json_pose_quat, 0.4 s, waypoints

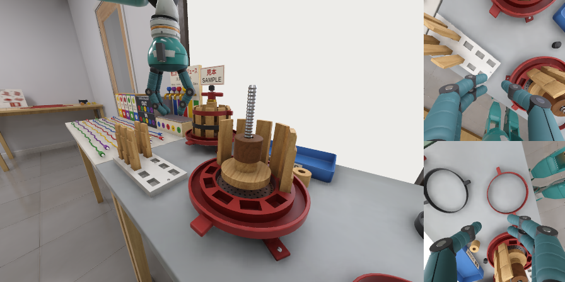R 387 -144 214, 0 0 -100, -82 57 0, 44, tips 0 -31 145, 12 30 146, -12 30 147. L 472 297 207, 1 2 -100, 35 -94 -1, 23, tips 0 21 146, 12 -20 146, -12 -20 146. Base. Head 27 20. Camera 191 42 251, 84 43 -34, 45 -89 0
{"right": {"position": [0.387, -0.144, 0.214], "rotation": [0.000, -0.466, 0.885, -0.001], "gripper": 0.044, "thumb": [0.000, -0.031, 0.145], "index": [0.012, 0.030, 0.146], "middle": [-0.012, 0.030, 0.147]}, "left": {"position": [0.472, 0.297, 0.207], "rotation": [0.007, -0.984, -0.179, -0.009], "gripper": 0.023, "thumb": [0.000, 0.021, 0.146], "index": [0.012, -0.020, 0.146], "middle": [-0.012, -0.020, 0.146]}, "base": [0.000, 0.000, 0.000], "head": [0.470, 0.346]}

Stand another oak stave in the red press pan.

{"right": {"gripper": 0.045, "thumb": [0.000, -0.032, 0.145], "index": [0.012, 0.031, 0.146], "middle": [-0.012, 0.031, 0.147]}, "left": {"position": [0.449, 0.398, 0.194], "rotation": [0.003, -0.862, -0.508, -0.001]}}
